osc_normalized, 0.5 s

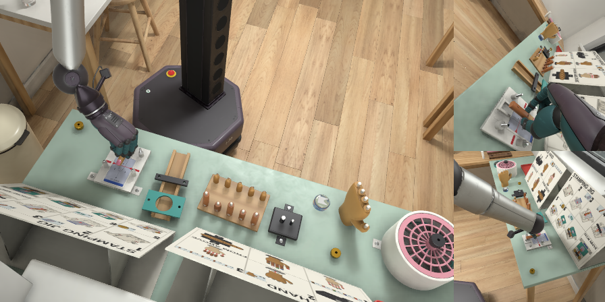R 565 305 53, 23 10 -97, -38 93 1, 3, tips 15 33 124, 16 58 125, 6 44 67, -10 41 59, -21 40 54. Base. Camera 848 812 942, -45 -30 -84, -64 76 7

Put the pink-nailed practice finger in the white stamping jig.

[-0.005, -0.005, -0.100, -0.020, -0.008, -0.024, 1.00, 0.000, 0.000, 0.000, 0.000, 0.000, 0.000, 0.000, 0.000, 0.000, 0.000, 0.000, 0.000, 0.000, 0.000, 0.000, 0.000, 0.000, 0.000]
